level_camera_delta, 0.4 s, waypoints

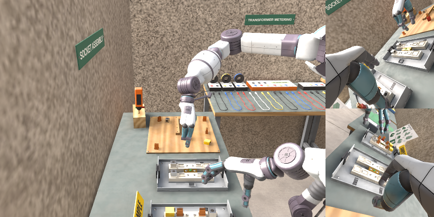R 106 637 1058, -3 100 0, -19 -1 -98, 21, tips 21 28 153, 22 87 154, 9 54 91. L 203 620 709, -31 95 6, 80 30 -52, 119, tips 22 14 152, 30 -130 154, 6 -130 154. Base. Camera 1592, -1 41 91, 100 1 0

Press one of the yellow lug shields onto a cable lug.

R597512625501525497499t500500500i500499500m500501503 L500501499500500500500i500500500m500500500 B500500500
